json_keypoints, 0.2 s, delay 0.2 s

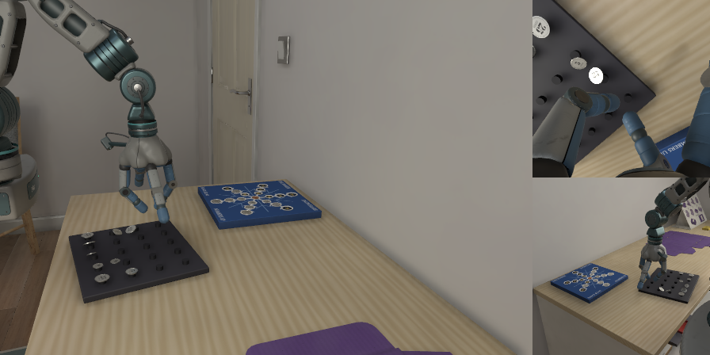R 424 -195 70, 4 0 -100, 100 8 4, 13, tips 0 -16 157, 124 0 138, 0 16 157, -124 0 138. Base. Camera 321 -1077 403, 38 88 -29, 92 -39 3
{"arm": {"points": [418.9, -194.8, 189.9, 407.5, -196.3, 69.3, 440.2, -193.6, 70.7], "thumb": [0.0, -15.9, 157.4], "index": [123.9, 0.0, 137.9], "middle": [0.0, 16.0, 157.5], "ring": [-124.0, 0.0, 138.2]}, "base": [0.0, 0.0, 0.000]}

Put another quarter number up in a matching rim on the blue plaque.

{"arm": {"points": [328.4, -212.4, 190.6, 312.7, -213.7, 70.5, 345.9, -211.0, 70.8], "thumb": [0.0, -15.7, 158.0], "index": [124.3, 0.0, 137.5], "middle": [0.0, 15.9, 157.5], "ring": [-123.8, 0.0, 138.5]}, "base": [0.1, 0.0, 0.000]}
